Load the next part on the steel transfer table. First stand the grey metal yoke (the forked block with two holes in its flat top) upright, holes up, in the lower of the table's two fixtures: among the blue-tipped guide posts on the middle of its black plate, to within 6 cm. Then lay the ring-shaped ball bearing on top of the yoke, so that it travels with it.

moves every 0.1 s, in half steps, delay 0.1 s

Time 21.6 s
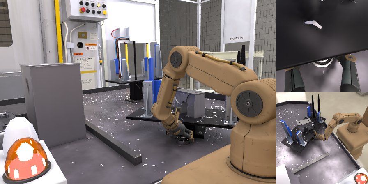C509 R544583453547569554581489443050t500465622i510526623m490533623e533499397

R489486489
R476472476
R467458463
R464444451498502502500
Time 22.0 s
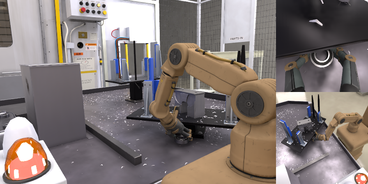C509 R541580450547569554581490443050t500465622i510526623m490533623e531496395

R468432447496504502500
R477420464498504500500
R487412487498504500500
R499410514
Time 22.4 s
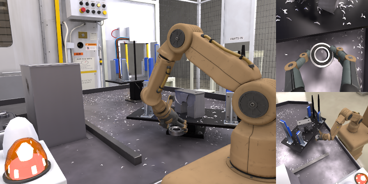C509 R534563440547570553580490442049t500465622i510526623m490533623e532481383

R507410535502502498500
R516414546
R522418550502498498500
R529424555
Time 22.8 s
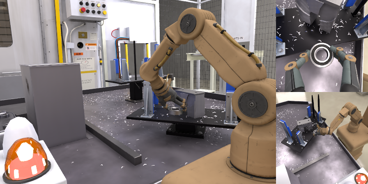C509 R536543447548570553580490441049t500465622i510526623m490533623e538476381

R537430559502496498500
R543440564500494498500
R548452568500494498500
R550468571502492500500
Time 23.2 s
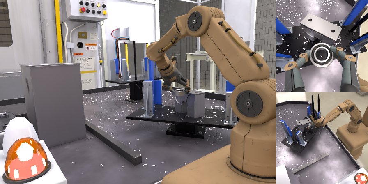C509 R543530459547570554582489443049t500465622i510526623m490533623e542476384

R550484567502490500500
R545500558502490500500
R536514547502492500500
R524526530
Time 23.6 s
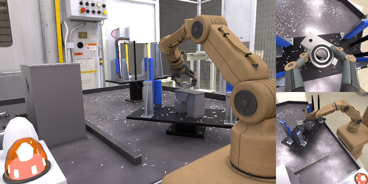C509 R554526474543570557585489449049t500465622i510526623m490533623e548482392

R513530515
R503524506502498500500
R500516502
hold
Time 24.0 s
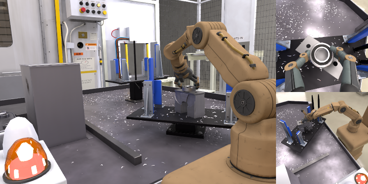C509 R557532477542570558586490450049t500465622i510526623m490533623e548483394

hold
R502504500t500517497i500485496m500487498
Rt500506500i500495499m500495500
Rt500499500i500501500m500501500
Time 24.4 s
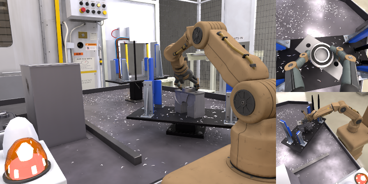C509 R557532477542569559586490450051t500465622i510526624m490534623e548483394

Rt500499500i500502500m500501500
Rt500498500i500503500m500502500
Rt500498500i500503500m500502500
Rt500495500i500509500m500506500
Rt500490500i500521499m500510500
Rt500486500i500529498m500515500
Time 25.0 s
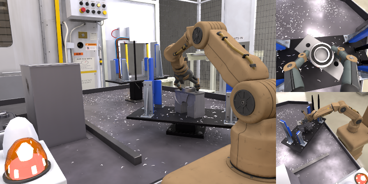C509 R557533477542570558586490450060t500460622i510531624m490538623e548483394

R500502502t500483500i500522499m500516500
Rt500484499i500511500m500510500
Rt500486498
Rt500493498i500499500
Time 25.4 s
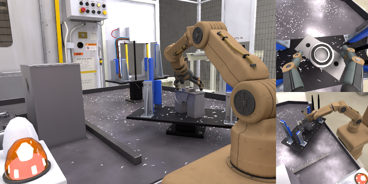C509 R557533477542570558586490450098t500443622i510555623m490554623e548483394

Ri500499500
R498496498t500502500
R495490492t500505501
R488480481t500506501
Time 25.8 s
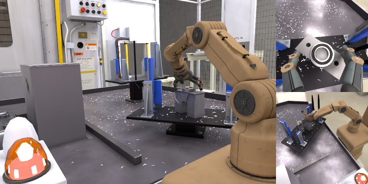C509 R556532477542570558586490450101t500439621i510554623m490554623e548483394

R480470470t500505501
R476462454
R473456437
R478458432
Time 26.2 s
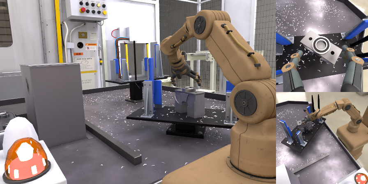C509 R552525468542569559586490451095t500444622i510554623m490554623e547477388

R484468434
R490480449
R497488468
R499494484
